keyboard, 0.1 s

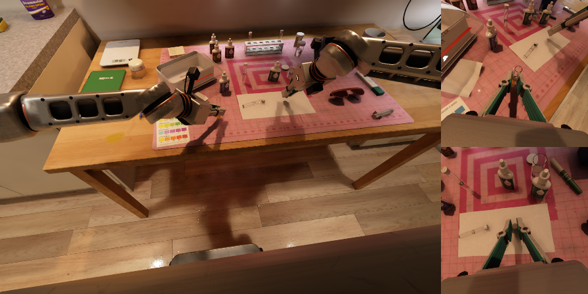R 254 455 553, -12 85 52, 98 0 22, 14. L -6 454 460, 52 64 57, 74 0 -67, 12. Camera 503, 0 83 56, 100 0 0

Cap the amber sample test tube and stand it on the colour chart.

R> a14 r17 s5 q1 j1 x13 L> d2 r8 e1 x12
